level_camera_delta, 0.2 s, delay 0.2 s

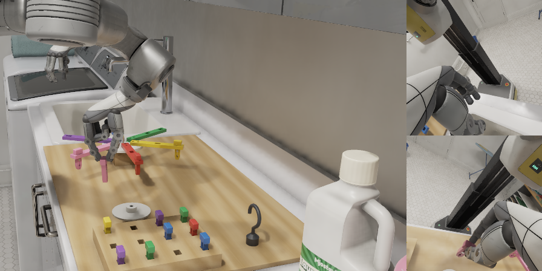R -204 377 1040, 1 100 -1, -100 1 5, 1, tips 16 37 134, 17 62 135, 7 48 68, -11 47 60. L -501 355 1770, 0 100 0, 37 0 93, 38, tips 14 -23 134, 26 -77 136, 7 -77 136, -11 -43 71. Base. Camera 541, 1 30 95, 100 -4 0

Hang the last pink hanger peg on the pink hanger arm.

R466494614502527500499t501510497i501490497m500500500r500499500 L500500500500500500499t500500500i500500500m500501500r500500500 B500500500
